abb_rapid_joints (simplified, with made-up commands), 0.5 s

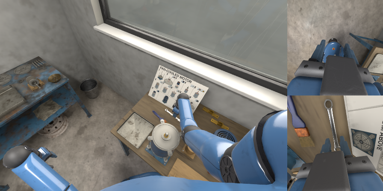R joints 21 24 52 1 -76 -55, 529 -381 44, 0 1 -100, 56 -83 -1, 30. L joints 42 -6 122 0 -107 0, 333 442 224, 13 12 -98, 67 -75 0, 58. Torso joints 835. Base. Head -13 53. Camera 103 -17 953, 59 -13 -80, -22 -98 0
T_ROB_R: MoveAbsJ [20.5,23.8,51.8,0.6,-75.7,-54.6], v10, fine, tool0;
T_ROB_R: g_MoveTo 30.0;
T_ROB_L: MoveAbsJ [41.8,-5.8,122.4,-0.2,-106.7,-0.2], v10, fine, tool0;
T_ROB_L: g_MoveTo 57.5;
Set_torso [835.0];
Set_base [0.0,0.0,0.0];
Set_head [-12.6,52.8];

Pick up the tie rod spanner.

T_ROB_R: MoveAbsJ [20.2,25.2,47.5,0.5,-72.6,-54.3], v40, fine, tool0;
T_ROB_L: MoveAbsJ [41.7,-5.7,122.4,-0.2,-106.7,-0.1], v10, fine, tool0;
Set_head [-12.5,52.7];
